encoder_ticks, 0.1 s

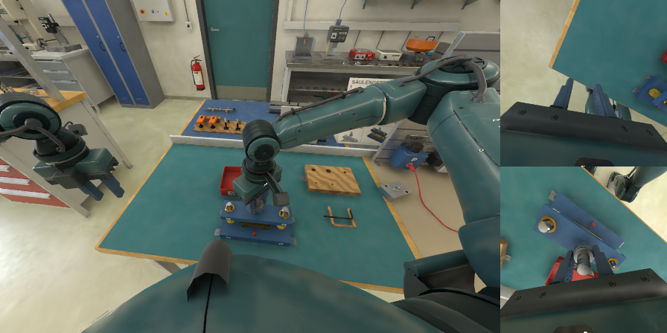R joints 102 29 -107 120 93 -75 -121, 351 -75 129, 0 0 -100, -50 86 0, 35. L joints 115 63 -115 114 -81 83 48, 411 289 181, 1 0 -100, 0 -100 0, 38. Torso joints 431. Base. Head -10 45. Camera 110 -14 520, 70 -12 -71, -17 -99 0
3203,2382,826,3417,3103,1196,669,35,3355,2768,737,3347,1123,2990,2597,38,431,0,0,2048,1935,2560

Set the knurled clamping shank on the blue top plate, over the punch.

3192,2382,819,3416,3087,1205,672,0,3355,2768,737,3348,1123,2990,2597,38,432,0,0,2048,1936,2560
